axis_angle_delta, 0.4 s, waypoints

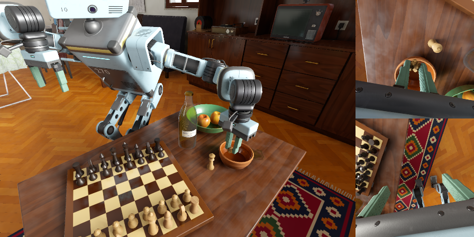R 494 70 289, 0 0 -100, 0 -100 0, 110. L 386 715 118, 1 -1 -100, -51 -86 0, 20. Camera 879 707 523, -79 -31 -53, -37 93 0

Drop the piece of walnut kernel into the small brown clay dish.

right position: 0.0 0.0 0.1
left position: -6.0 2.0 -3.4; rotation: 0.53 0.50 0.69 0.7; gripper: 1.8
